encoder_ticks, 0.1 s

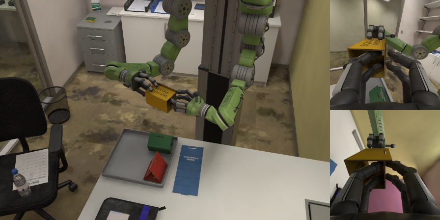R joints 20 -2 25 88 145 -133 -15, 466 -84 426, 7 100 0, 6 0 100, 0, tips 19 -7 145, 18 6 146, -18 6 146, -18 -7 146. L joints 9 -27 74 47 138 -130 55, 435 7 396, -7 -100 0, -99 7 9, 11, tips 19 13 146, 18 -14 146, -18 -14 146, -18 12 146. Torso joints 835. Base. Camera 1363 602 1250, -63 -44 -64, -55 83 -2
2281,2030,2333,3054,3703,529,1881,0,19,-7,145,18,6,146,-18,6,146,-18,-7,146,2153,1735,2887,2581,3614,571,2676,11,19,13,146,18,-14,146,-18,-14,146,-18,12,146,835,0,0,2048

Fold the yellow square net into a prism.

2281,2031,2333,3053,3705,528,1882,0,19,14,132,17,-26,125,-19,-26,124,-19,26,125,2153,1735,2887,2581,3614,571,2675,23,19,21,146,18,-20,146,-18,-20,146,-18,20,146,835,0,0,2048
